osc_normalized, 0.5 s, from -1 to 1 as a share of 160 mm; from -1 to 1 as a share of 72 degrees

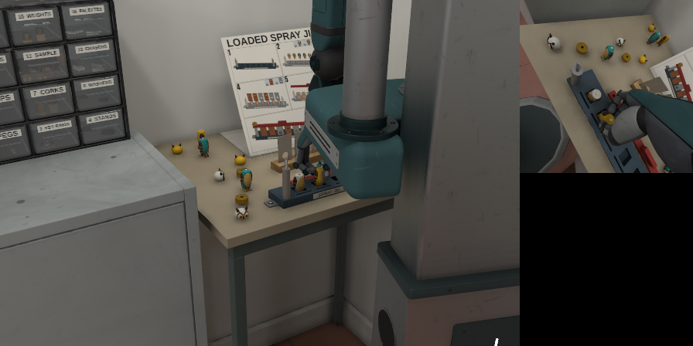R 338 93 44, -39 -34 -86, 69 51 -52, 8, tips 19 52 118, 24 76 99, 5 74 105. Base. Camera -708 412 551, 90 -15 -42, -17 -98 -2

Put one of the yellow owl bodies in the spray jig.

[0.009, 0.000, -0.009, -0.008, 0.021, 0.000, 1.00, 0.000, 0.000, 0.000, 0.000, 0.000, 0.000, 0.000, 0.000, 0.000, 0.000, 0.000, 0.000]
